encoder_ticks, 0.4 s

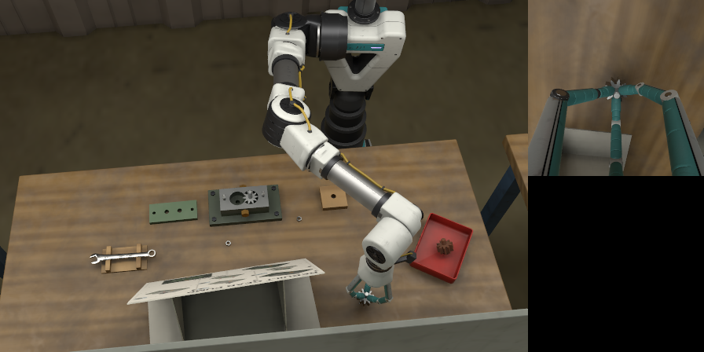R joints 113 5 -104 57 109 -88 61, 743 2 51, 0 -1 -100, 98 -19 0, 6, tips 0 -8 198, 9 6 199, -8 5 199. Torso joints 246. Base. Camera 1268 -207 1423, -53 -4 -85, -4 100 -2
3333,2107,866,2702,3287,1046,2744,6,0,-8,198,9,6,199,-8,5,199,246,0,0,2048

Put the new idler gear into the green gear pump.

3348,2100,882,2681,3292,1018,2734,16,0,9,191,-14,-8,187,15,-8,187,246,0,0,2048
